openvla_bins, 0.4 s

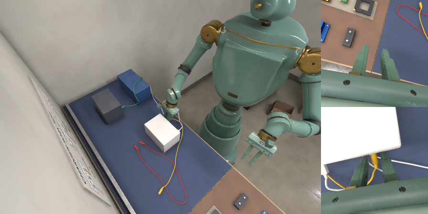R 40 79 1121, -19 75 64, -63 -59 51, 24. L 394 241 772, -44 84 32, -69 -55 47, 24. Base. Camera 1778, -3 -63 -77

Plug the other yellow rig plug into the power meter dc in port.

128 113 80 128 128 128 56 128 128 128 128 128 128 56 128 128 128
